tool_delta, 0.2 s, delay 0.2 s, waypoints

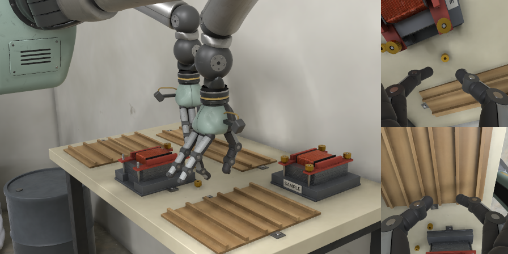R 44 368 986, 1 100 1, -83 1 -56, 34, tips 0 -27 145, 23 102 129, 0 25 146, -23 101 131. L -12 381 1295, 0 100 0, -15 0 99, 33, tips 0 26 145, 23 -103 129, 0 -25 147, -23 -100 131. Base. Camera 470, -1 27 96, 100 3 0

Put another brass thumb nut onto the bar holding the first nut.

R500500501500500500501t500501500i500500500m500500500r500503497 L490502547500500465499t500499500i500501500m500501500r500496496 B500500500
